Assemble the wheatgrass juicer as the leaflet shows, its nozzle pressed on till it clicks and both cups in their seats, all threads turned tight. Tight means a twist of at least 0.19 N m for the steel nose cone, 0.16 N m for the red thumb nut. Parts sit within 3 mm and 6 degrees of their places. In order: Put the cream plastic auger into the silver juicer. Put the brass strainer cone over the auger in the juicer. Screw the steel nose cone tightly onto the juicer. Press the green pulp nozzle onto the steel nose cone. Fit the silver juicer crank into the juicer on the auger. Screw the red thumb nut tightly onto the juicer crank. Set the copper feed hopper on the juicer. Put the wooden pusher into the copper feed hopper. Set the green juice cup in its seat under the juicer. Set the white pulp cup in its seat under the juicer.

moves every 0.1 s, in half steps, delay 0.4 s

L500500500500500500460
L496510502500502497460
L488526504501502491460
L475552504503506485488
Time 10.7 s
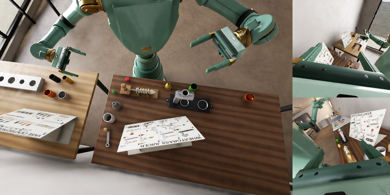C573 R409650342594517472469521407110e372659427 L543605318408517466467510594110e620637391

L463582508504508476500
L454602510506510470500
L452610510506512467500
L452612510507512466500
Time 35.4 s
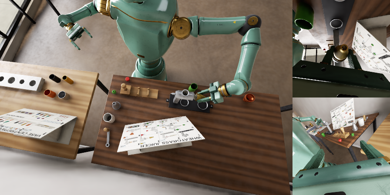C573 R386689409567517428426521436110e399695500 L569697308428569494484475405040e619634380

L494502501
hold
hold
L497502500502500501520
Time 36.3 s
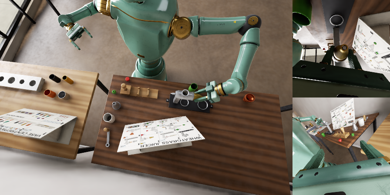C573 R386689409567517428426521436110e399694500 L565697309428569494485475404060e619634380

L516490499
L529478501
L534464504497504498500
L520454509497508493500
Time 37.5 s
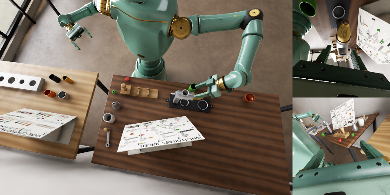C573 R386689409567517428426521436110e399694500 L558682314436577499468473409060e618629381

L418488523495518487500e475600392
L433494516495514489500e454642380
L433500512494512491500e425646377
L423504510495514489500e401600383
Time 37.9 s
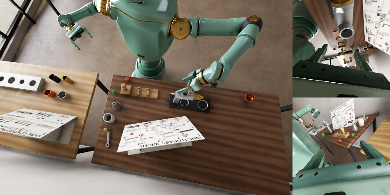C573 R386689409567517428426521436110e399695500 L537675320448585504451474417085e616635367

L411514506495516487500e393556394
L402526497493518485500
L400536486493518485500
L398542478493518485500
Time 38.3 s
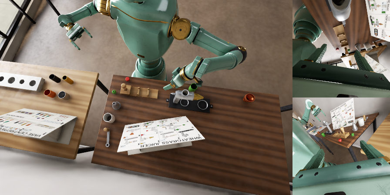C573 R387689409567518428426521436110e399695500 L523674323454589505442475423085e607657348

L401546475493516485500
L399546474493516485500
L399548474493518485500
L400548472494518488500
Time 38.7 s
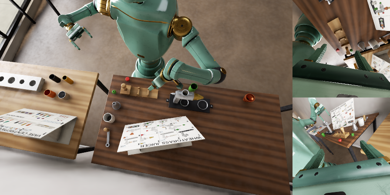C573 R386689409567517428426521436110e399695500 L503679323465593507430479432085e584665328

L400548472494516488500
L400548472492516487500
L398548471492516487500
L398548471494516488500
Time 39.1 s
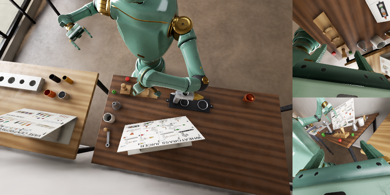C573 R386689409567517428426521436110e399695500 L479690318479598506419486443085e555665318

L403546471494516488500
L407544472494516488500
L422538475494514491500
L445528484496510495500
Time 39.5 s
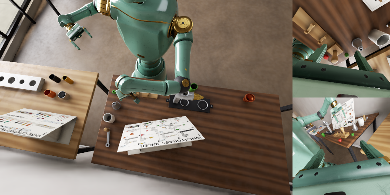C573 R386689409567517428426521436110e399695500 L457700312490599503411492454085e530662318

L471516489497506498500
hold
L501502496
hold
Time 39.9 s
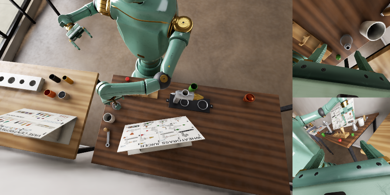C573 R386689409567517428426521436110e399695500 L441708307499600500407499463085e513660323

hold
L500512500
L498530499
L498554499
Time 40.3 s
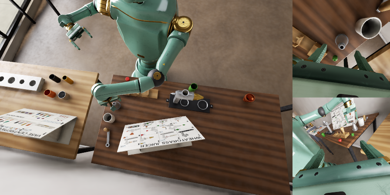C573 R386689409567517428426521436110e399695500 L437710306500600499406500466085e507659326

L498578499
L501582498497498500500
L500572500
L500552500
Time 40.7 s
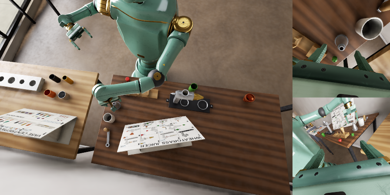C573 R386689409567517428426521436110e399695500 L437714306500600499406500466085e507663327

L500534500
L500518500
L500506500
hold
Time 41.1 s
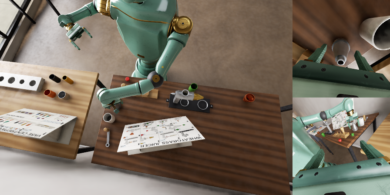C573 R386689409567517428426521436110e399695500 L437730306500600498406499465085e506671329

L502498501500500500460
L502498501500500500460
L502500501500500500460
L500500500500500500490
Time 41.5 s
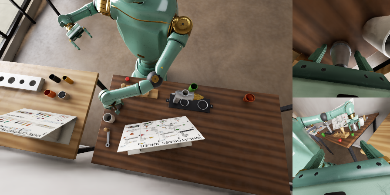C573 R386689409567517428426521436110e399695500 L437733306500600498406499465085e506673330

L500500500500500500490
L500500500500500500490
hold
hold
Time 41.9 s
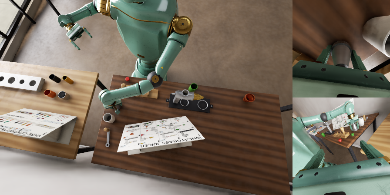C573 R386689409567517428426521436110e399695500 L437733306500600498406499465059e506673330

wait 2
L502486501
L503470500
L511444498496504502500
L521424498492510501500
L542412495483518503500
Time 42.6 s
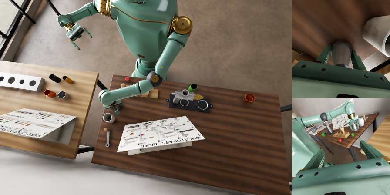C573 R386689409567517428426521436110e399695500 L437733306500600498406500465059e506672329

L559408495476524503500
L571408493472528505500
L575408494471532504500
L576406492469532503500
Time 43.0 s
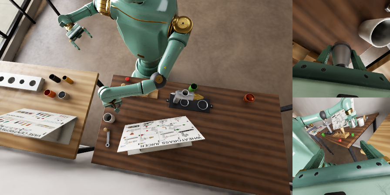C573 R386689409567517428426521436110e399695500 L441719305498600491404496472059e514665323

L576406492469532503500
L575406494469532503500
L573406493469532503500
L573404493471532504500
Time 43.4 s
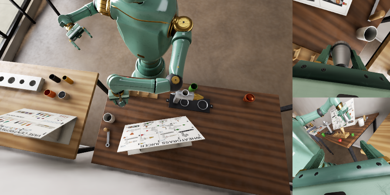C573 R386689409567517428426521436110e399695500 L456699303490595471401488495059e534654317

L572404494469532505500
L572404494468532504500
L574404495468532504500
L572402494468532504500
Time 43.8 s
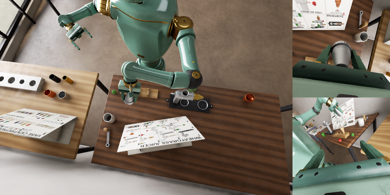C573 R386689409567517428426521436110e399695500 L471680302479586454403487521059e554644317

L571402496468532504500
L571402496468532504500
L572404499469532505500
L569406499469532505500
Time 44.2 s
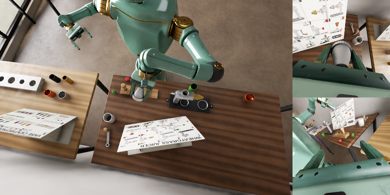C573 R386689409567517428426521436110e399695500 L484663301466575444410491543059e571639322

L564412499471530504500
L550432498478522504500
L532454500485514504500
L514478500
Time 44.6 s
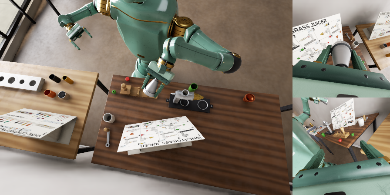C573 R386689409567517428426521436110e399695500 L501640300447558438425501566059e595640336

L503492500497502500500
hold
L500498500
L502500501
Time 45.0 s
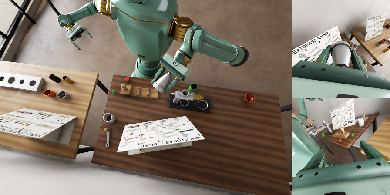C573 R387689409567517428426521436110e399695500 L508630300439550438432508573059e602642343

R500510500e501510498 L500510500e496514495
R500526500e502524497 L500526497e493536485
R498542499501500498500e503538495 L498544496501500498500e489556480
R500552497e505542496 L498554496e491562482
R500554500e506542495 L500556500e494564484
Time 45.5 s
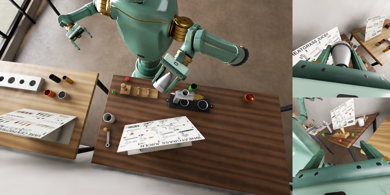C573 R386689409567517428426521436110e399695500 L508630300439550438433508573059e603642343

R502544501e505540496 L502544501e495554487
R500542503e505540496 L500540503e493552485
R499542502e506542495 L500538503e493552483
R499532502e506540495 L500532503e489550480
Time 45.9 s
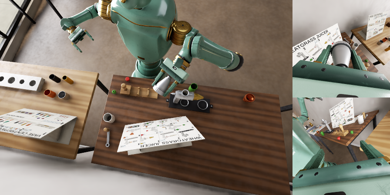C573 R386699408567517428426522436110e400704499 L508640299439550439433508573059e601655339

R502514501499500502500e503528495 L504514505e488534482
L501500506
hold
R500500503
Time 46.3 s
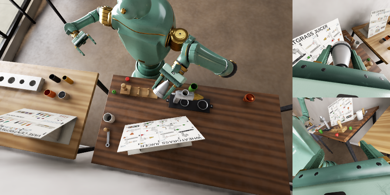C573 R386708409567517428426521436110e402712498 L508649299439550438432508573059e600666336

hold
L503500500
L507490500495500507500
L512474501491502516500
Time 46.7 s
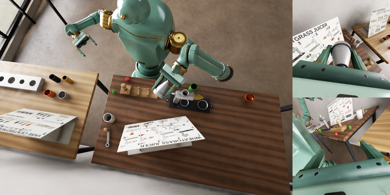C573 R386708409567517428426520436110e402713498 L508650300439550438433508573059e598668334

L523456502485504529500
L533436501478504538500
R502500501 L539418503472504547500e576460646
L543404505470506554500e558462645
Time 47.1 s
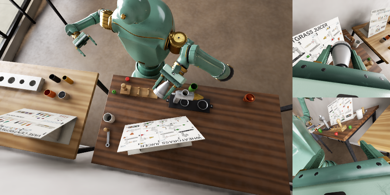C573 R386709409567517428426521436110e402713498 L509649300438547438432508573059e601668338

L551398504466508559500e537488618
L557396503463508560500
L562406502463508560500
L565430504461510556500
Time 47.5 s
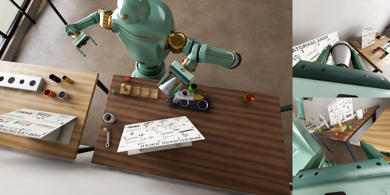C573 R387709409567518428426521436110e402713498 L515638300428523435433501574059e612664356

L573458504458508554500e507520539
L583488504455508551500e506518533
L591518505454508546500e503528519
L593544506450508536500e500532497
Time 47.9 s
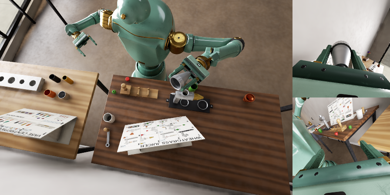C573 R386709409567517428426521436110e402714498 L528615301425469441440493580059e618666376

L592562508448506529500
L589574508447504519500
L588580510449502511500
L585584511448500501500
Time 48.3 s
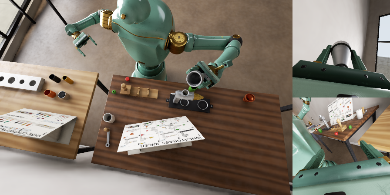C573 R386709409567518428426521436110e402714498 L545615302439430463447501585059e619671381

L581586510451500490500
L578588508454498478500
L569592506458496469500
L554600506461494458500
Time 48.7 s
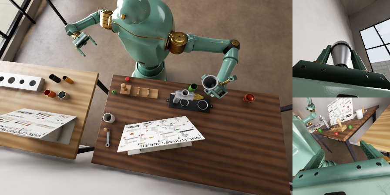C573 R386709409567518428426521436110e402714498 L562629304448415489448522583059e619674378

L537608504467492450500
L520614502474490443500
L508618499482490439500
L500618497487488435500e498496486
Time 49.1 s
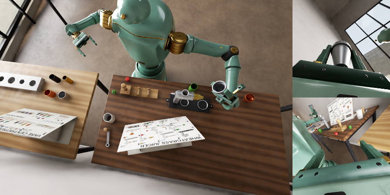C573 R386709409567518428426521436110e402714498 L578649306436425515453554569059e617677370

L491606496492488438500e502500501
L484588499495490448500
L480564501497492462500
L479534502499494477500
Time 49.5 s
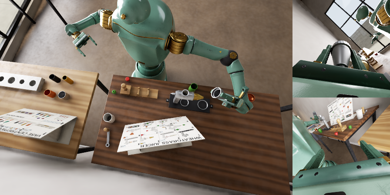C573 R387709409567518428426521436110e402714498 L584676307409465522481583553059e615677363

L483512500
hold
L497498500
L499498502
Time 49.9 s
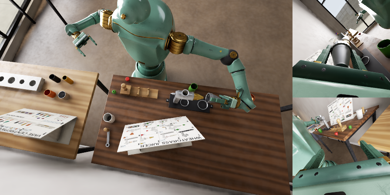C573 R387709409567518428426521436110e402714498 L582692307402496518505587549059e616677365

hold
L496500502
L489502505500500497500
L480502508
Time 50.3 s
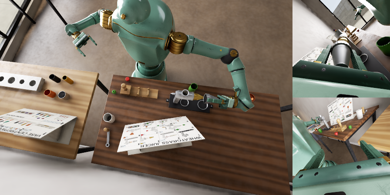C573 R387709409567518428426521436110e402714498 L579694307401500517508587549059e616677366

L472502509500500497500
L463502511
L457500509
L454498510e504508515
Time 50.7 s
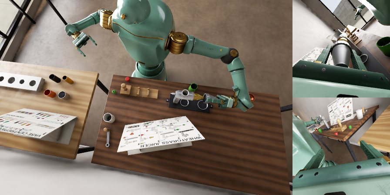C573 R387709409567518428426521436110e402714498 L578695307401501517509587549059e617677368

L458498507e504508515
L464498506e501506508
L475498504e501502506
L483498503
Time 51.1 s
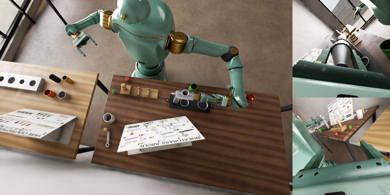C573 R387709409567518428426521436110e402714498 L571695309401501517510587549059e617677370

L489498502
L492498501
L493498503500500500500
hold
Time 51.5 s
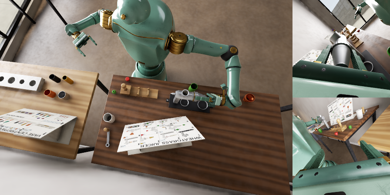C573 R386709409567518428426521436110e402714498 L563695311401501517510587549059e618679373

hold
L493498503454500507500
L493498503408500514500e497522505
L493498503388500517500
L492498501386502516500e499510502
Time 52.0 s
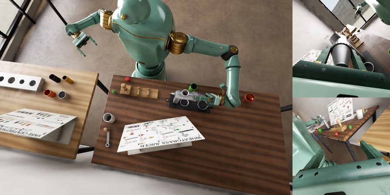C573 R387709409567518428426520436110e402714497 L562695311401502517510587548059e618679373

L492500501386502516500e500496500
L492500501385500515500
L492500501386500516500e500502500
L493500503385500515500e501496498
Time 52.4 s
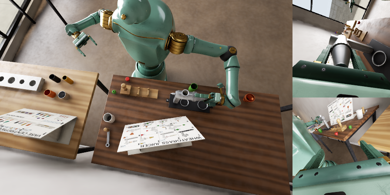C573 R387709409567518428426520436110e402714497 L562695311401501516501600499059e617682374

L493500503385500515500
L492500501386500516500e500500503
L492500501386500516500e501492498
L492500501386500516500
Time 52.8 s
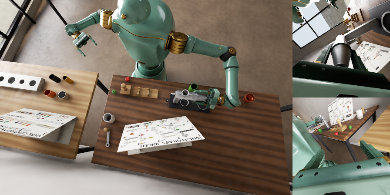C573 R387709409567518428426520436110e402714498 L562695311401501517487559420059e617682373

L492500501386498516500e500504503
L492500501384498517500
L492500501385500518500e500500503
L493500503385500518500
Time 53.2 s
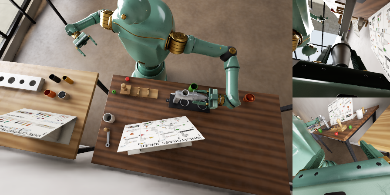C573 R387709409567518428426520436110e402714498 L562695311401501517483490402059e617681373

L493500503385500518500
L493500503386500516500
L493500503386500516500
L493500503394500516500e489550505
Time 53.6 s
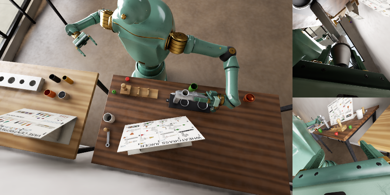C573 R387709409567518428426520436110e402714498 L562695311401501517490414451059e617683374

L493500503432500511500
L493500503473500503500
hold
hold
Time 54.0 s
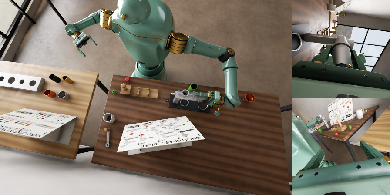C573 R387709409567518428426520436110e402714498 L562695311401501517502402520059e617687374

L496500502498502499514
L499500502507502497500
L502498501545500492500
L503500500587498487500e508466499
